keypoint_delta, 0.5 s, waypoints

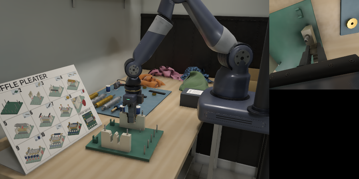R -1 451 991, 1 100 -1, 32 0 95, 18. Base. Camera 510, 1 31 95, 100 -2 0

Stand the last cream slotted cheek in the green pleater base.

R500501500497499490503500509 B500500500
